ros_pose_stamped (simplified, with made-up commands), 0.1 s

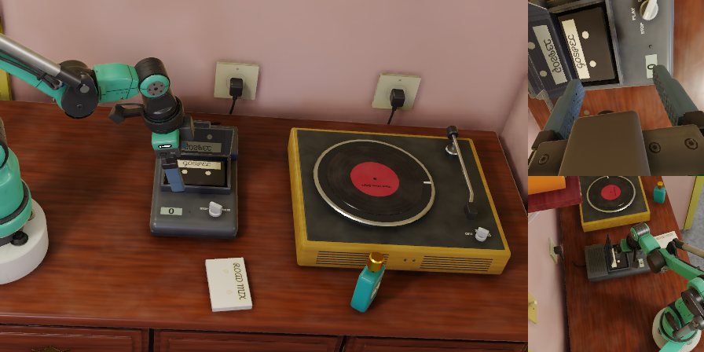R 262 -70 855, 26 -1 -97, -56 -81 -14, 70. Camera -224 -772 1658, 50 53 -69, 79 -60 11
pose: {position: {x: 0.2618, y: -0.0698, z: 0.8552}, orientation: {x: -0.943, y: 0.304, z: -0.127, w: 0.035}}
gripper: {position: 0.0701}

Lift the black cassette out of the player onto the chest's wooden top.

pose: {position: {x: 0.2770, y: -0.0792, z: 0.8435}, orientation: {x: -0.948, y: 0.304, z: -0.091, w: 0.033}}
gripper: {position: 0.0385}
